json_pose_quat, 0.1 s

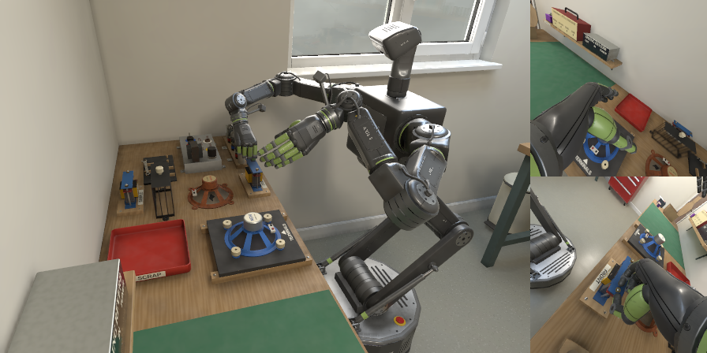R 463 -211 89, 0 0 -100, -12 99 0, 7, tips 17 31 106, 18 63 108, 7 43 74, -10 40 66, -21 39 60. L 499 172 322, 66 -51 -56, -61 -80 1, 96, tips 15 12 123, 21 -106 124, 4 -106 125, -13 -107 122, -28 -104 102. Base. Camera 751 971 698, -25 -84 -49, -96 28 2
{"right": {"position": [0.463, -0.211, 0.089], "rotation": [0.002, 0.062, -0.998, 0.000], "gripper": 0.007, "thumb": [0.017, 0.031, 0.106], "index": [0.018, 0.063, 0.108], "middle": [0.007, 0.043, 0.074], "ring": [-0.010, 0.040, 0.066], "little": [-0.021, 0.039, 0.060]}, "left": {"position": [0.499, 0.172, 0.322], "rotation": [0.153, 0.837, -0.281, 0.445], "gripper": 0.096, "thumb": [0.015, 0.012, 0.123], "index": [0.021, -0.106, 0.124], "middle": [0.004, -0.106, 0.125], "ring": [-0.013, -0.107, 0.122], "little": [-0.028, -0.104, 0.102]}, "base": [0.000, 0.000, 0.000]}

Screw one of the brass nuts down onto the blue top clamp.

{"right": {"position": [0.462, -0.209, 0.089], "rotation": [0.003, 0.289, -0.957, 0.000], "gripper": 0.002, "thumb": [0.017, 0.036, 0.106], "index": [0.018, 0.058, 0.107], "middle": [0.007, 0.043, 0.075], "ring": [-0.010, 0.041, 0.066]}, "left": {"position": [0.499, 0.173, 0.322]}}
